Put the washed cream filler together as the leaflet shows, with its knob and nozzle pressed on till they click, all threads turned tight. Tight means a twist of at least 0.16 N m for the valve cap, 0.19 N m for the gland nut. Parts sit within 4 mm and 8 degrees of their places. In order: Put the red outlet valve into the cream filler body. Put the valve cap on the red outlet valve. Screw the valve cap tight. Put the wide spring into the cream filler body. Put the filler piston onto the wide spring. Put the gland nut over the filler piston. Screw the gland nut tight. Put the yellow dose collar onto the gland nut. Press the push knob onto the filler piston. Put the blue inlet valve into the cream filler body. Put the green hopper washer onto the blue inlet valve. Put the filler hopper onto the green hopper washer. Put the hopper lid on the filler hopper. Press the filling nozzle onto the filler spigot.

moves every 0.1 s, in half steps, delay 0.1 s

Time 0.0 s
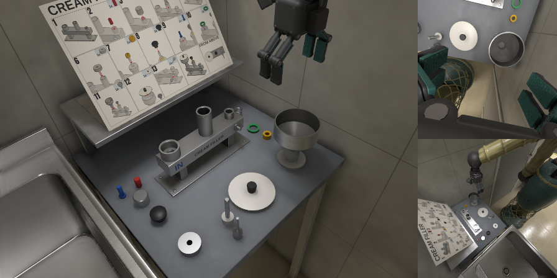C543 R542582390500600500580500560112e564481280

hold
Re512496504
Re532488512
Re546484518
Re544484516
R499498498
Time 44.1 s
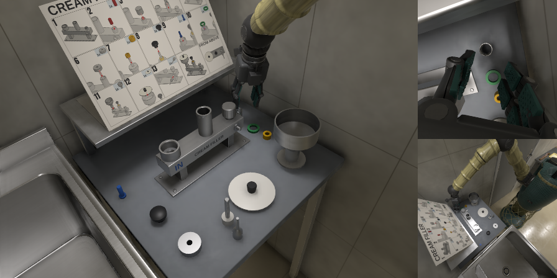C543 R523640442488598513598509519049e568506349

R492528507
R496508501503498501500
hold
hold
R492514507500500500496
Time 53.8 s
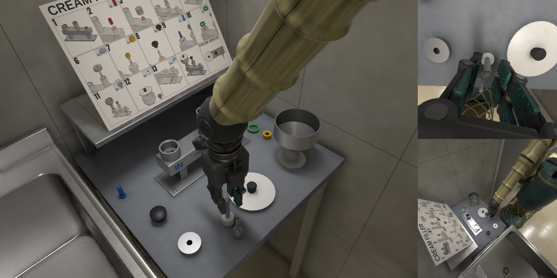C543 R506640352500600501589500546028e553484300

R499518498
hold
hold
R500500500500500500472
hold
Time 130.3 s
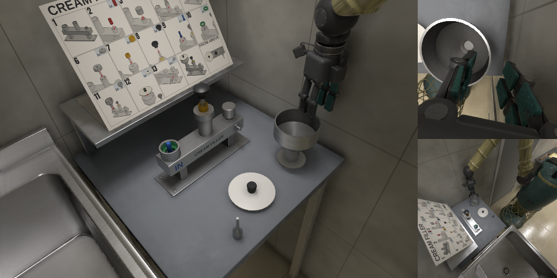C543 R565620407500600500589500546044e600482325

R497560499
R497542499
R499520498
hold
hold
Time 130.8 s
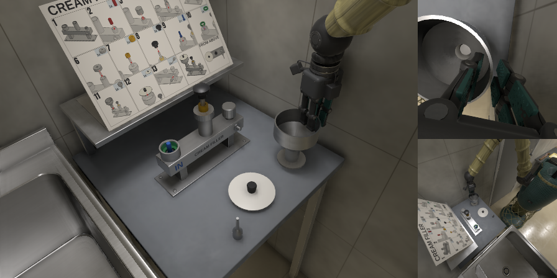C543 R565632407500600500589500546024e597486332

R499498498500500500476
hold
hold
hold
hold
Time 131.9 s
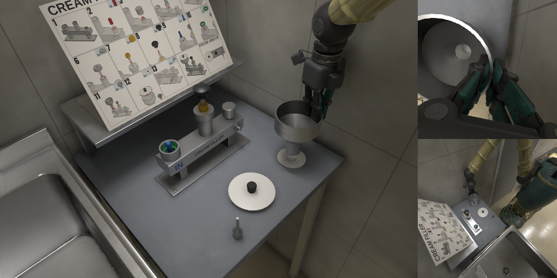C543 R565622406500600500589500546008e599482325

R441426459500500500500
R419438463
R408446467
R403454471
R400462474
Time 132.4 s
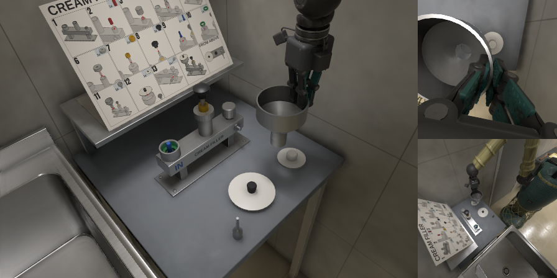C543 R549604395501600500589499546008e593475309

R395466478
R393470480
R392474483
R392478487
R391482492
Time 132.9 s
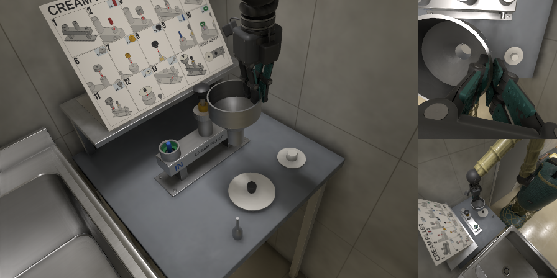C543 R521595390501600500589499546008e578476304

R390486494
R390492501
R395498509
R413506518
R435510521
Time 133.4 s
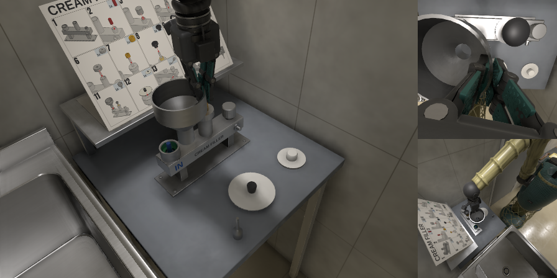C543 R492592390501600500589499546008e560483305

R465506514
hold
hold
hold
R500506500499500503500
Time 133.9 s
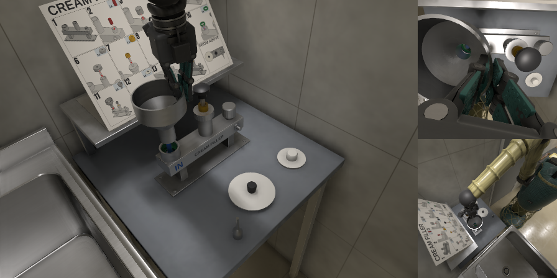C543 R483594392500600500589500546008e554487309

R500514500
R499518498499500503500
R499520498
R499526498
R500530500
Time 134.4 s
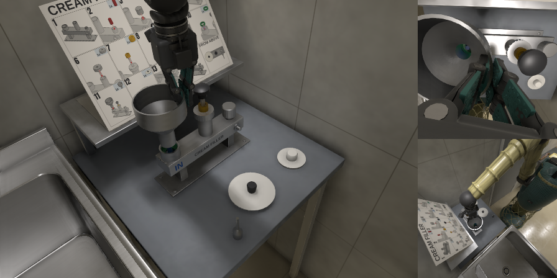C543 R483598392499600500589501546008e553487310

R502528499
R501520497
R499510498
hold
hold
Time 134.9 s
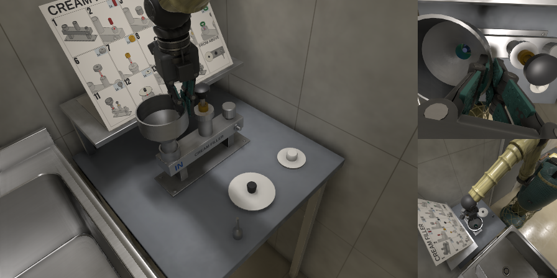C543 R483605392499600500589501546008e552489312

hold
R502498499498500501518
hold
R500500500500500500500
R499500498
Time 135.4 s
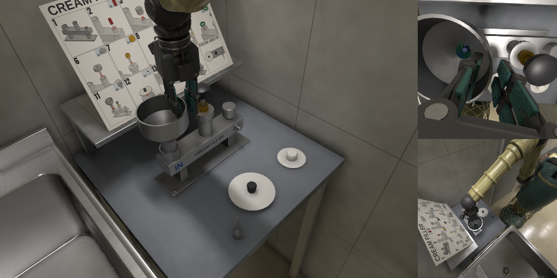C543 R483604393499600499589501546026e552489313

R499494498
R500468500
R504442499500500500503
R520440484
R537456468500500500507
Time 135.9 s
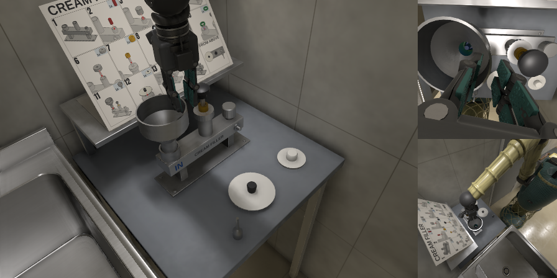C543 R484597392499600499589501546028e554487311

R552486461
R563514461500500500505
R568542463
R568558465499500498504
R565568469
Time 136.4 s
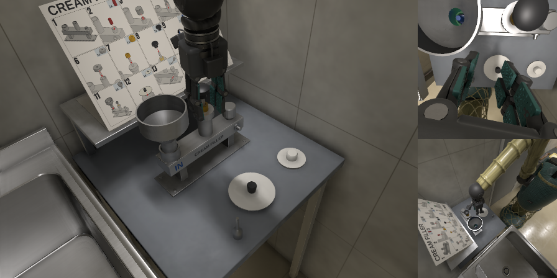C543 R499599382499600500589501546041e564480303

R558574471499500498505
R553582475
R550586480
R547588482
R543590483
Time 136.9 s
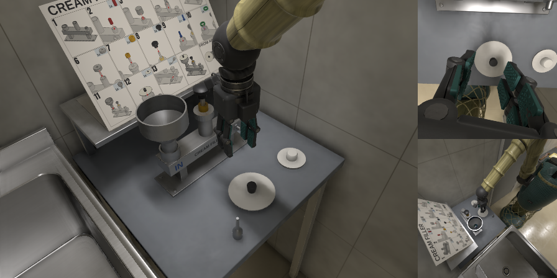C543 R514621376500600499589501546048e567480306

R535592486502500499500
R528592488502500499503
R518580491
R511560494
R505532496
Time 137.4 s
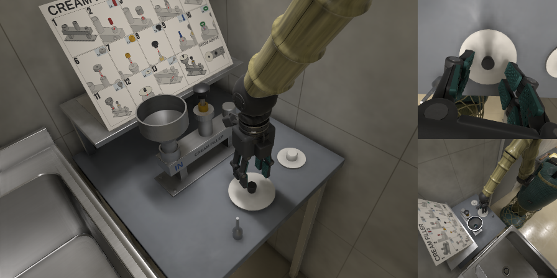C543 R522644373500600500589500546051e562486316

hold
hold
R498498501
hold
hold
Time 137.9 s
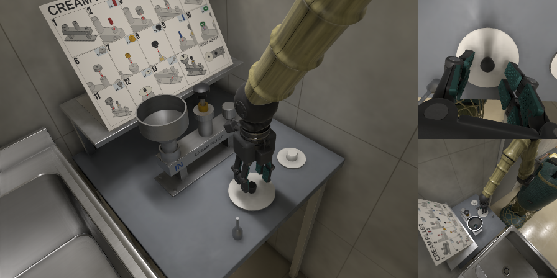C543 R522646373500600500589500546051e560488319

hold
R500520500500500500494
R500542500500500500491
R500546500
R500534500
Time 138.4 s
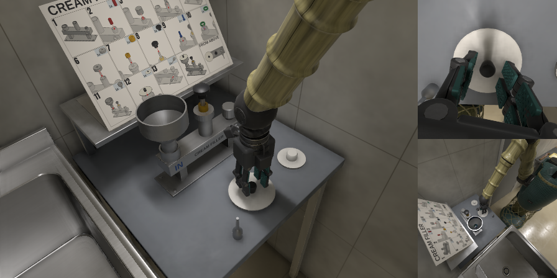C543 R522652373500600500589500546042e558490322

R501516497
hold
R500500500
R500500500500500500472
hold
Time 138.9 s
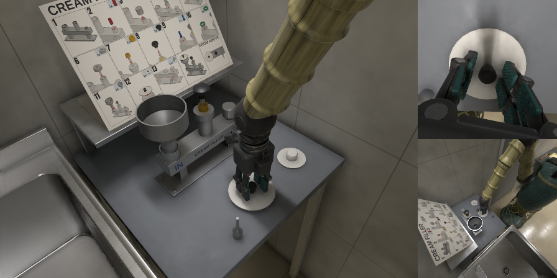C543 R522655373500600500589500546042e556493324

hold
hold
hold
hold
R500464500
R498430501
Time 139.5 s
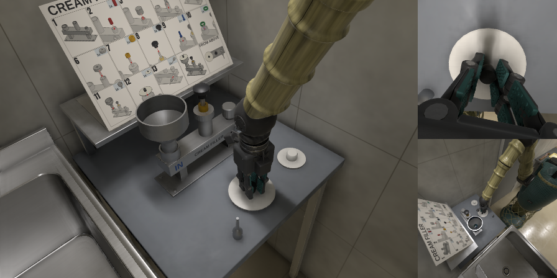C543 R522655373500600500589500546022e556493325

R497404499
R495396498
R490394501
R486396503
R480398503
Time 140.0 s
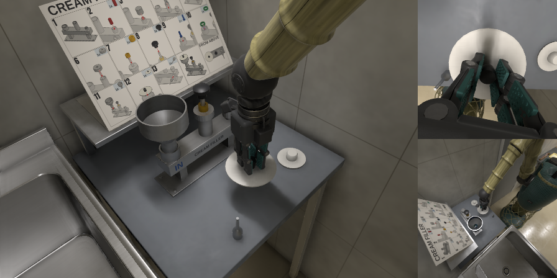C543 R521629373500600500589500546022e566482310

R475398502
R467400503
R461404503
R451410506
R440418510
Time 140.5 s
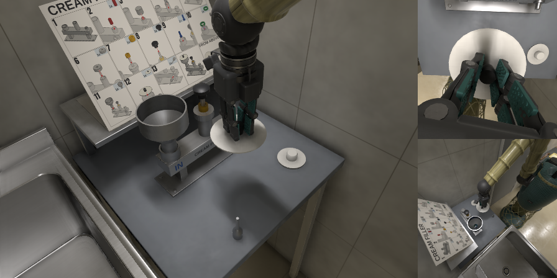C543 R512602374500600500589500546022e572476297

R428428513
R419440516
R409458519
R404476523
R404496528
